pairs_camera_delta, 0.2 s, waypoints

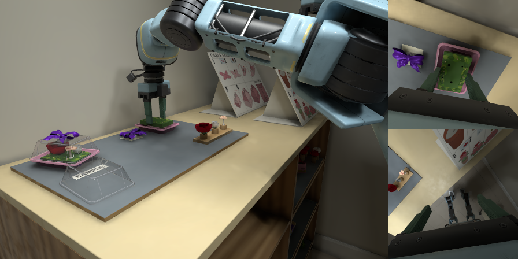R 370 -272 790, 1 96 28, 90 -12 41, 110. L -129 -40 886, 2 96 29, 53 -25 81, 59. Base. Camera 259, -1 -96 -28

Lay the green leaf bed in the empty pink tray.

R: position x=+0 y=+0 z=-1 | L: position x=+0 y=+12 z=+3 rotation rx=+0.3 ry=+0.0 rz=+0.2 grip=-2 | base forward=+0 left=+0 turn_left=+0.0
